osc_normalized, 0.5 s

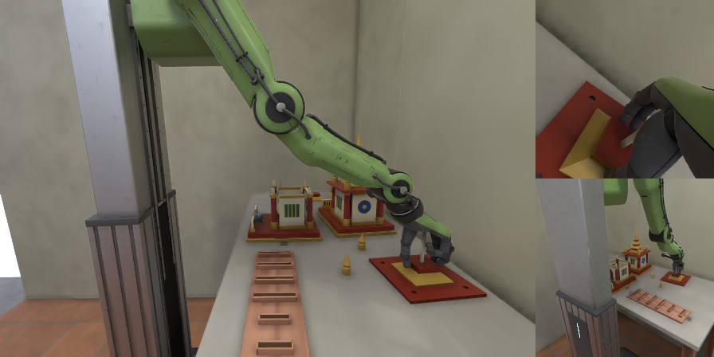R 581 -137 42, 0 0 -100, 100 4 0, 58, tips 15 11 124, 24 83 125, 6 84 125, -10 40 66. Base. Camera 189 -639 354, 6 98 -19, 100 -7 -3

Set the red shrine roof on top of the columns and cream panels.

[0.000, 0.000, 0.000, 0.000, 0.000, 0.000, 0.30, 0.007, 0.096, -0.012, -0.006, -0.063, -0.006, 0.000, -0.059, -0.011, 0.000, -0.001, -0.013, 0.000, 0.000, 0.000]
